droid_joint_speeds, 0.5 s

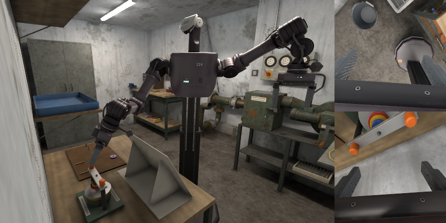R joints 33 23 -14 76 -4 -96 76, 628 -397 1063, 17 -45 -87, 94 34 0, 104. L joints 142 49 -141 89 -84 32 117, 499 376 1266, 0 0 -100, 0 -100 0, 110. Torso joints 901. Base. Camera 1223 -33 1410, -96 -11 -25, -12 99 0

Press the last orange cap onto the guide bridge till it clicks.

[-0.44, 0.22, 0.38, 0.63, -0.16, -0.24, 0.04, 0.00, 0.00, -0.01, 0.00, -0.01, 0.00, 0.00, -0.01, 0.00, -0.001, 0.000, 0.000, 0.000]
